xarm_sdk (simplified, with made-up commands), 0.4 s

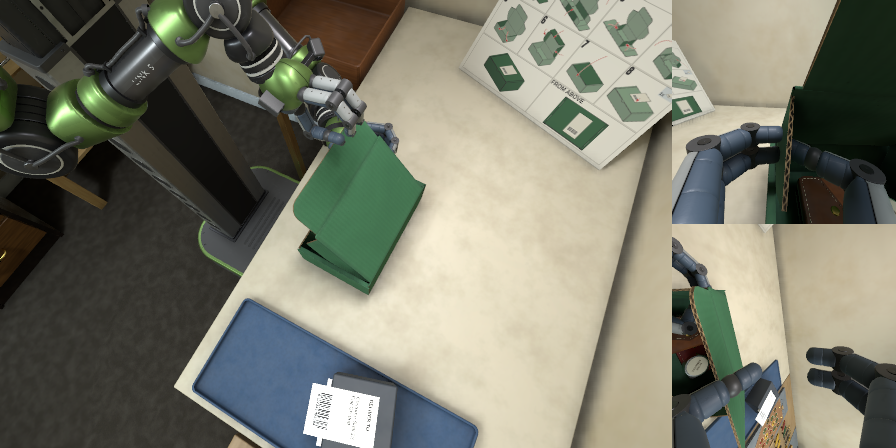R 471 -2 290, 88 -2 -47, 47 -1 88, 42, tips 0 -30 129, 12 29 131, -12 30 130. L 509 82 131, 99 -11 -4, -11 -99 0, 0, tips 0 7 126, 12 -9 130, -12 -9 130. Base. Camera 628 -262 706, -25 28 -93, 87 48 -9
right.set_servo_cartesian([470.7, -1.8, 290.4, 118.0, -0.1, 88.4])
right.set_gripper_position(285)
right.move_thumb(0.0, -29.9, 129.3)
right.move_index(11.5, 29.3, 130.7)
right.move_middle(-11.5, 29.6, 130.3)
left.set_servo_cartesian([508.9, 82.0, 130.8, -176.2, -87.4, -10.2])
left.set_gripper_position(0)
left.move_thumb(0.0, 6.7, 126.1)
left.move_index(11.5, -8.8, 129.6)
left.move_middle(-11.5, -9.2, 130.0)
base.move(0.0, 0.0, 0.0)

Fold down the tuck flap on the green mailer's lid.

right.set_servo_cartesian([452.4, -5.1, 254.4, 120.7, -0.1, 88.4])
right.set_gripper_position(286)
right.move_thumb(0.0, -30.0, 129.2)
right.move_index(11.5, 28.7, 130.9)
right.move_middle(-11.5, 29.8, 130.4)
left.set_servo_cartesian([509.5, 82.4, 129.8, -178.5, -87.4, -8.0])
left.set_gripper_position(1)
left.move_thumb(0.0, 0.7, 122.2)
left.move_index(11.5, -3.6, 127.2)
left.move_middle(-11.5, -0.3, 124.2)
base.move(0.0, 0.1, 0.0)
